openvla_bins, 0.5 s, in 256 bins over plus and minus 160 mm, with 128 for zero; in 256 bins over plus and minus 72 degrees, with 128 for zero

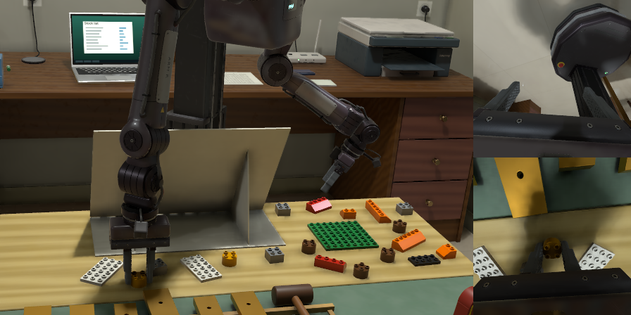R -192 233 1408, -6 94 35, -97 3 -24, 30. L 280 80 2248, -55 78 28, -16 23 -96, 110. Base. Camera 1472, 6 -94 -34

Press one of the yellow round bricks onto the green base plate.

134 98 119 128 128 128 1 128 128 128 128 128 128 255 128 128 128
